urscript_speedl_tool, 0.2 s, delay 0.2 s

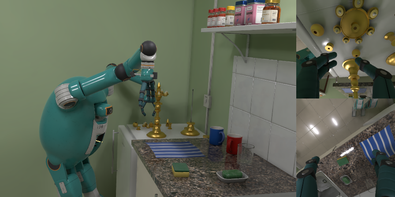R 3 266 1526, 0 100 0, 31 0 95, 126, tips 0 -75 146, 12 74 147, -12 74 147. L 29 523 2430, 0 91 -41, 100 0 1, 44, tips 0 32 145, 12 -29 146, -12 -29 146. Base. Camera 633, 1 17 99, 100 -4 0

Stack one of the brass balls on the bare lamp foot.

speedl(in_tool([0.000, 0.000, 0.000, 0.00, 0.00, 0.00]), a=5) # right
rq_move(0) # right
set_thumb([0.000, 0.000, 0.000]) # right
set_index([0.000, 0.000, 0.000]) # right
set_middle([0.000, 0.000, 0.000]) # right
speedl(in_tool([0.073, -0.161, 0.072, 0.30, 0.01, 0.59]), a=5) # left
rq_move(153) # left
set_thumb([0.000, 0.000, 0.000]) # left
set_index([0.000, 0.000, 0.000]) # left
set_middle([0.000, 0.000, 0.000]) # left
set_base([0.000, 0.000, 0.00])
